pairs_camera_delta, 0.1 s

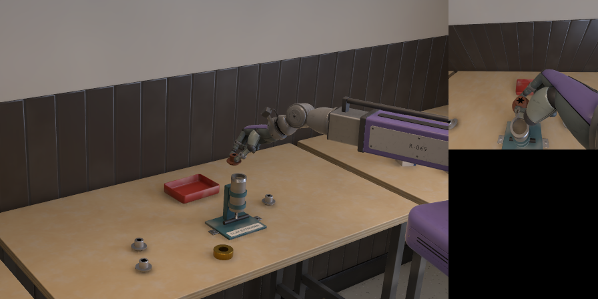R 31 17 2049, -62 78 4, -39 -35 85, 2, tips 14 31 122, 16 64 122, 7 32 78, -8 29 70, -17 30 61. Base. Camera 986, 5 -93 -37

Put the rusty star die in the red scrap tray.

position x=-30 y=-6 z=+46 rotation rx=+0.9 ry=+2.8 rz=-1.0 grip=-2 thumb thumb_x=+4 thumb_y=+18 thumb_z=-6 index index_x=+3 index_y=-18 index_z=-5 middle middle_x=+0 middle_y=-1 middle_z=-4 ring ring_x=+0 ring_y=-1 ring_z=-4 little little_x=+1 little_y=+0 little_z=-1 | base forward=+0 left=+0 turn_left=+0.0
